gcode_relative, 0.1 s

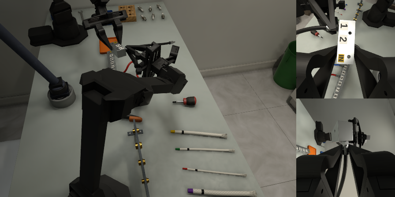R 276 -77 242, -52 83 18, 6 -18 98, 10. L 236 -38 235, 12 -70 -71, -98 -18 1, 30. Camera 151 -651 672, 20 62 -76, 95 -32 0

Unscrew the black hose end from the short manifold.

T1 G91 G1 X0.1 Y0.0 Z0.0 A4.8 B1.0 C0.0 S5.9
T2 G91 G1 X0.0 Y0.0 Z0.0 A0.0 B0.0 C0.0 S25.5
